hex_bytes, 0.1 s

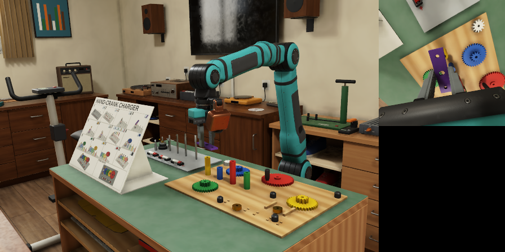R 46 315 1152, 0 100 -1, 90 0 43, 27. Camera 446, -1 22 98, 100 4 0

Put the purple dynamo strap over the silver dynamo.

9807B17E580180B933FFB
